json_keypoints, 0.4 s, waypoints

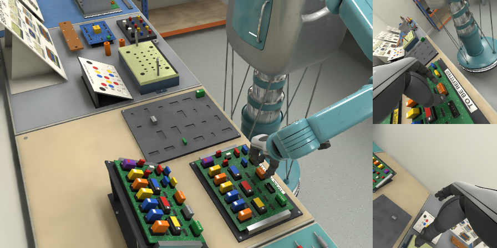R 467 70 392, 0 0 -100, 100 0 0, 96, tips 15 -12 123, 21 106 124, 4 106 125. L 348 447 49, 0 3 -100, -3 100 3, 18, tips 15 -24 124, 16 -70 125, 6 -44 71. Base. Camera 806 944 780, -32 -67 -67, -91 42 1
{"right": {"points": [467.4, 69.7, 511.9, 409.3, 69.7, 392.0, 525.3, 69.6, 391.9], "thumb": [15.0, -12.0, 123.1], "index": [21.2, 105.6, 124.3], "middle": [4.0, 106.3, 125.3]}, "left": {"points": [347.9, 442.9, 168.8, 347.4, 465.9, 49.5, 348.6, 427.7, 48.2], "thumb": [14.9, -23.6, 124.3], "index": [15.5, -70.2, 125.4], "middle": [6.5, -43.7, 70.5]}, "base": [0.0, 0.0, 0.000]}

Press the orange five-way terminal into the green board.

{"right": {"points": [466.9, 69.4, 512.2, 408.9, 69.4, 392.2, 524.9, 69.4, 392.2]}, "left": {"points": [347.3, 451.3, 174.3, 347.2, 486.8, 58.1, 347.3, 448.9, 52.8], "thumb": [15.0, -23.4, 124.3], "middle": [6.5, -43.7, 73.3]}, "base": [0.2, 0.1, 0.000]}
